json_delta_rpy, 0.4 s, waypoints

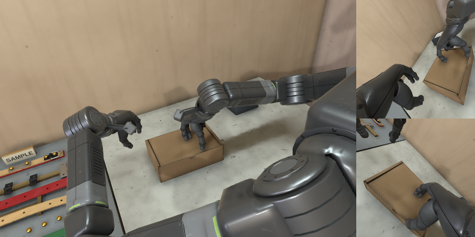R 459 15 91, -13 3 -99, 98 -13 -13, 68, tips 15 6 124, 24 90 125, 6 89 125, -10 41 61, -22 40 55. L 550 186 161, 12 -23 -96, -55 79 -26, 42, tips 15 -19 124, 24 -75 126, 6 -75 125, -10 -41 66, -21 -39 60. Base. Camera -44 433 658, 66 -47 -58, -63 -77 -10

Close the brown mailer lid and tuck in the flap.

{"right": {"position": {"x": 2.2, "y": -19.4, "z": 21.5}, "rotation": {"roll": -1.0, "pitch": -2.8, "yaw": -0.7}, "grip": 0.72, "thumb": {"thumb_x": -0.4, "thumb_y": -0.6, "thumb_z": 0.0}, "index": {"index_x": -0.1, "index_y": -2.0, "index_z": 1.0}, "middle": {"middle_x": 0.1, "middle_y": 2.1, "middle_z": 1.2}, "ring": {"ring_x": -0.1, "ring_y": 0.3, "ring_z": 0.5}, "little": {"little_x": 0.2, "little_y": 0.0, "little_z": 0.0}}, "left": {"position": {"x": 1.4, "y": 0.3, "z": -0.6}, "thumb": {"thumb_x": 0.0, "thumb_y": -0.4, "thumb_z": 0.1}, "index": {"index_x": 0.0, "index_y": 0.1, "index_z": 0.0}, "middle": {"middle_x": 0.0, "middle_y": 0.6, "middle_z": 0.3}, "ring": {"ring_x": -0.1, "ring_y": -0.3, "ring_z": 0.1}, "little": {"little_x": 0.2, "little_y": 0.1, "little_z": -0.1}}, "base": {"forward": -0.1, "left": 0.1, "turn_left": 0.0}}
